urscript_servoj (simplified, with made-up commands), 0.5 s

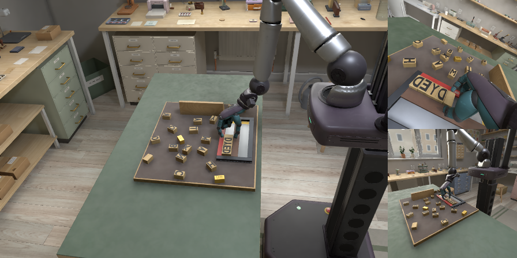R joints 36 53 15 127 -34 -30 9, 440 -32 50, -1 25 -97, 100 2 0, 26, tips 16 18 124, 15 73 125, 7 46 62, -10 43 56, -22 42 51. Torso joints 778. Base. Camera 336 1000 901, 18 -77 -62, -98 -18 -7
servoj([0.6199, 0.9217, 0.2633, 2.2110, -0.5952, -0.5309, 0.1606])
rq_move(186)
set_thumb([0.016, 0.018, 0.124])
set_index([0.015, 0.073, 0.125])
set_middle([0.007, 0.046, 0.062])
set_ring([-0.010, 0.043, 0.056])
set_little([-0.022, 0.042, 0.051])
set_torso([0.778])
set_base([0.000, 0.000, 0.0000])

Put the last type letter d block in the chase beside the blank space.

servoj([0.5602, 0.8201, 0.2704, 2.1916, -0.4978, -0.4463, 0.2001])
rq_move(180)
set_thumb([0.016, 0.017, 0.124])
set_index([0.015, 0.075, 0.125])
set_middle([0.007, 0.045, 0.068])
set_ring([-0.010, 0.040, 0.061])
set_little([-0.021, 0.039, 0.057])
